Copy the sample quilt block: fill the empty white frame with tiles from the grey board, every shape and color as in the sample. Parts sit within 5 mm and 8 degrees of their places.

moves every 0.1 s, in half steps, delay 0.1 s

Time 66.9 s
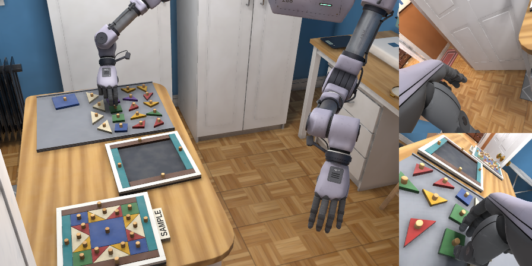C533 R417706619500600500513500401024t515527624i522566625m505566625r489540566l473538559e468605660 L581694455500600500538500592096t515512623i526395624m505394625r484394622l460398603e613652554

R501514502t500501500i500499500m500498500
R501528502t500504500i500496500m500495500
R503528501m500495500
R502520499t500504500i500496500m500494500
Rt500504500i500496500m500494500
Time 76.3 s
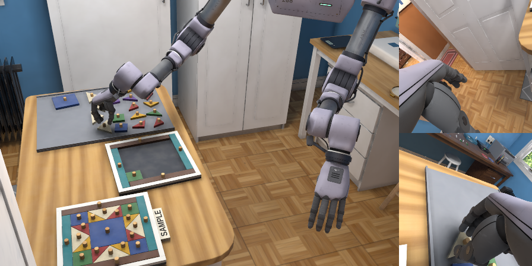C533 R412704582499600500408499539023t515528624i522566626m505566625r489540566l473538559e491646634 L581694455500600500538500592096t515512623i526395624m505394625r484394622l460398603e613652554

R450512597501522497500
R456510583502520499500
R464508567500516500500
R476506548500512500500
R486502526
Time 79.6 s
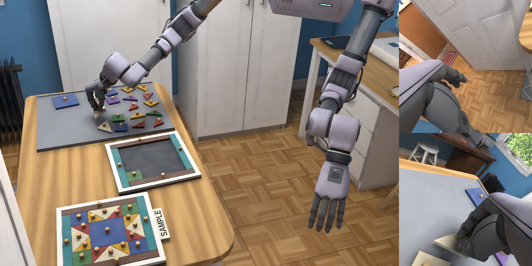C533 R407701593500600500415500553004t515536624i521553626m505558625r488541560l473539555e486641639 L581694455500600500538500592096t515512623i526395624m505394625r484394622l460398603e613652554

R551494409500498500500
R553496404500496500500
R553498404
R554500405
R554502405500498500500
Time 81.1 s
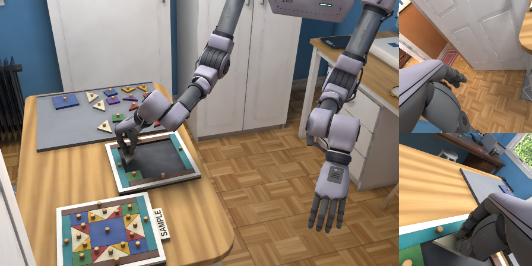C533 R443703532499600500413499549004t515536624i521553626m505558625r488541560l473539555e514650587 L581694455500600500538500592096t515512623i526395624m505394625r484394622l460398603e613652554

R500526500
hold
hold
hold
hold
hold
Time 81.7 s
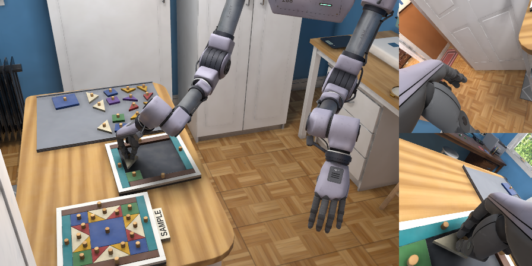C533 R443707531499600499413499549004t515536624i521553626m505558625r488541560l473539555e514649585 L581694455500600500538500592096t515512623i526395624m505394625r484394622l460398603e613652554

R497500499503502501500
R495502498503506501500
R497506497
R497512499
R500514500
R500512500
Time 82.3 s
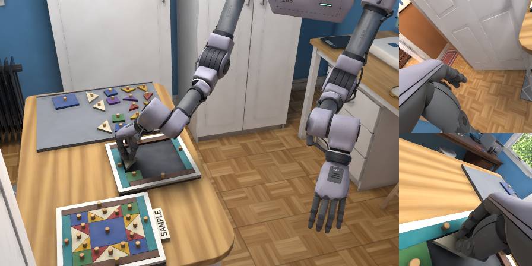C533 R443709531498600501414498551004t515536624i521553626m505558625r488541560l473539555e513648583 L581694455500600500538500592096t515512623i526395624m505394625r484394622l460398603e613652554

R498508496
R496504495
R495500494
R495500494
R498502496
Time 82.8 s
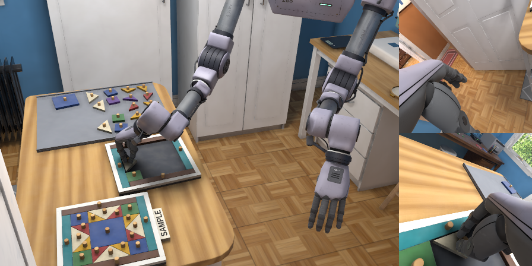C533 R442711530498600501414498551004t515536624i521553626m505558625r488541560l473539555e513646581 L581694455500600500538500592096t515512623i526395624m505394625r484394622l460398603e613652554

R499502498
R500502500
hold
hold
Rt500502500i500499500m500499500
Rt501500500i500501500m500499500
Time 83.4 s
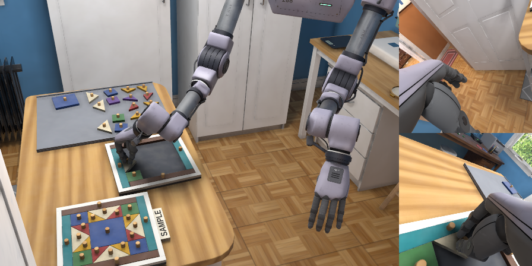C533 R442711530498600501414498551004t515536624i521553626m505558625r488541560l473539555e513646581 L581694455500600500538500592096t515512623i526395624m505394625r484394622l460398603e613652554

Rt500499500m500501500
Ri500501500
Rt500499500i500501500m500502500
Rt500499500i500502500
Rt500495500i500505500m500505500
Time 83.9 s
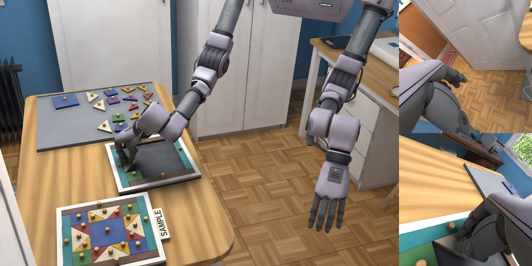C533 R442711530498600501414498551008t515534625i521555626m505560626r488541560l473539555e513646581 L581694455500600500538500592096t515512623i526395624m505394625r484394622l460398603e613652554

R500498500t500492500i501511500m500508500r500499503l500499502
R500492500t500495500m500505500r500499504l500499503
R500486500r500499504l500499503
R500476500l500500502
R500470504r500500502
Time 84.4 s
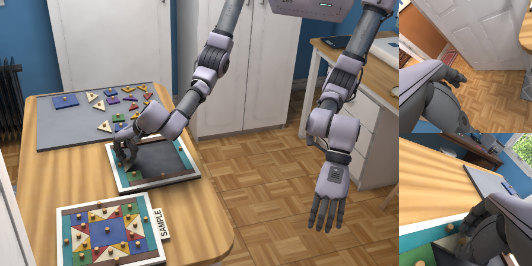C533 R442708530498600501414498551023t515528625i522566626m505566626r489540565l473537558e513647582 L581694455500600500538500592096t515512623i526395624m505394625r484394622l460398603e613652554

R495476518500502500500l500500501
R490490535500506500500
R484496558500508500500
R481494574500510500500
R474492593500512500500
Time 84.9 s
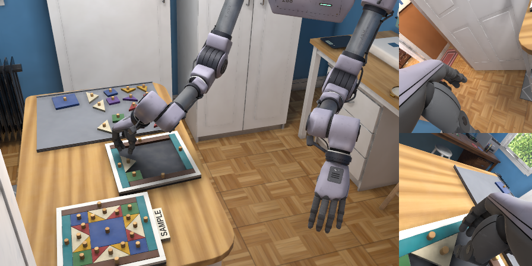C533 R439705541498600500417498555023t515528625i522566626m505566625r489540566l473537559e511651591 L581694455500600500538500592096t515512623i526395624m505394625r484394622l460398603e613652554

R471492601500512500500
R471492605500514500500
R473494605501514497500
R470494608501514497500
R469494606500514500500
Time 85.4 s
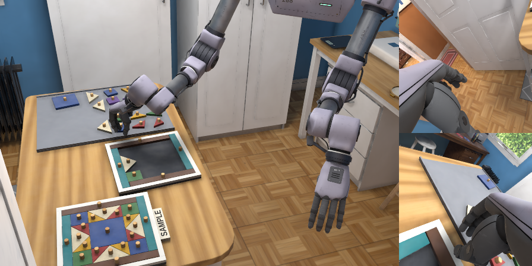C533 R431703567499600500424499565023t515528625i522566626m505566625r489540566l473537559e503653615 L581694455500600500538500592096t515512623i526395624m505394625r484394622l460398603e613652554

R470496604500514500500
R473498605500514500500
R471498605502514499500
R470500608501514497500
R470500604499512498500
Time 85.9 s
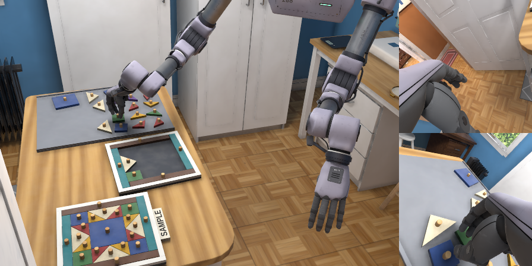C533 R424702591498600501431498573023t515528625i522566626m505566625r489540566l473537559e495648635 L581694455500600500538500592096t515512623i526395624m505394625r484394622l460398603e613652554

R471502605500512500500
R472504607500514500500
R472504607499514498500
R471504605499514498500
R470506604500514500500
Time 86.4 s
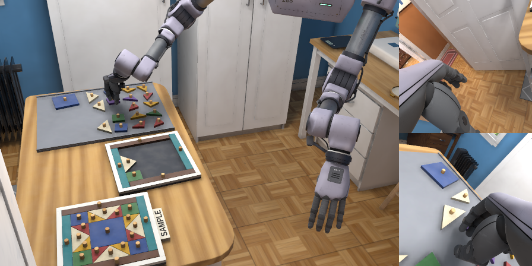C533 R415703621499600500441500581023t515528625i522566626m505566625r489540566l473537559e482628660 L581694455500600500538500592096t515512623i526395624m505394625r484394622l460398603e613652554

R471508605500514500500
R473508605500514500500
R473506596502512499500
R476506588502510499500
R480506568500508500500
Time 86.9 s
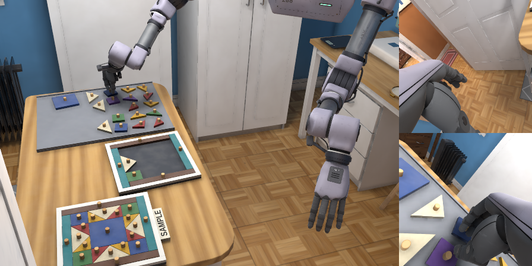C533 R409705644500600500450500587023t515528625i522566626m505566625r489540566l473537559e477614667 L581694455500600500538500592096t515512623i526395624m505394625r484394622l460398603e613652554

R487504550500506500500
R494502525500504500500
hold
hold
hold
R500500500
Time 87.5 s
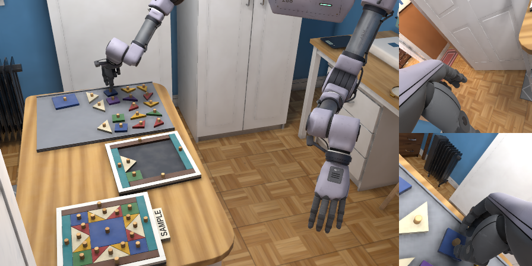C533 R406706653500600500454500589023t515528625i522566626m505566625r489540566l473537559e475611668 L581694455500600500538500592096t515512623i526395624m505394625r484394622l460398603e613652554

R500502500t500503500i500497500m500498500
R500514500t500506500i499494500m500495500
R501526502t500506500i499494500m500495500
R503528501t500506500i499494500m500494500
R500520500t500505500i499494500m500494500
R499508498500500500500t500505500i499493500m500494500
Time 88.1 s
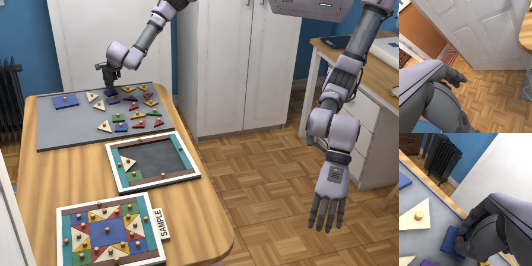C533 R406710653500600500454500589010t515535625i522559626m505560626r489540566l473537559e479617667 L581694455500600500538500592096t515512623i526395624m505394625r484394622l460398603e613652554

Rt500501499i500498499m500494499
Rt500505498i500497498m500498498r500500499
Rt501507498r500500497l500500498
hold
Rt501505499i500498500r500500497l500500497
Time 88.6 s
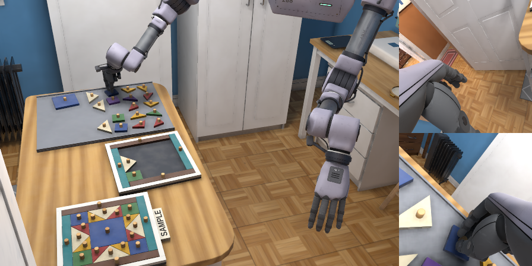C533 R406711653500600500454500589005t515537625i521556625m505557625r489540564l473537558e479619666 L581694455500600500538500592096t515512623i526395624m505394625r484394622l460398603e613652554

Rr500501498
hold
Rt500505498i500497499r500501499l500501499
hold
R499490503
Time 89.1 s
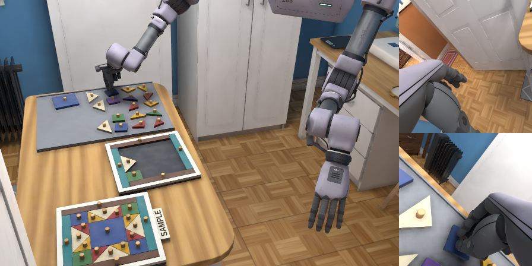C533 R406711653500600500454500589005t515537624i521556626m505557625r488541561l473538555e479619666 L581694455500600500538500592096t515512623i526395624m505394625r484394622l460398603e613652554

R499476503
R498456501
R498448496500498500500
R504462480499494498500
R511482462499488498500
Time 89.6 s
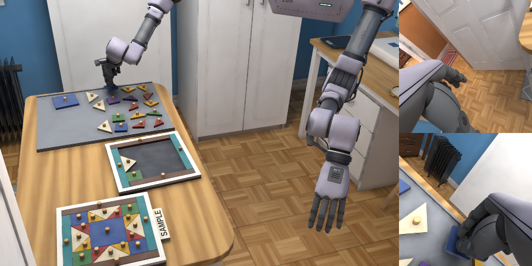C533 R406704653499600500453500588005t515537624i521555626m505558625r488541561l473538555e473606668 L581694455500600500538500592096t515512623i526395624m505394625r484394622l460398603e613652554

R523496439499478498500
R526496422500472500500
R529496404500466500500
R530494392500462500500
R533496393500462500500
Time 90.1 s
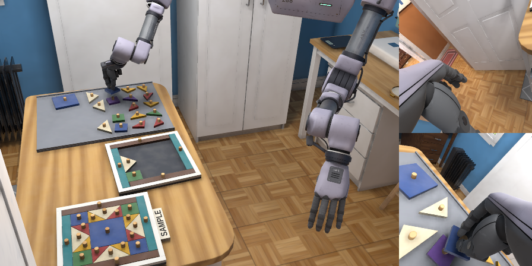C533 R412701634500600500434500575005t515537624i521555626m505558625r488541561l473538555e474608668 L581694455500600500538500592096t515512623i526395624m505394625r484394622l460398603e613652554

R534496390498460501500
R535500388498460501500
R534500390498460501500
R534502390498462501500
R532502391500462500500
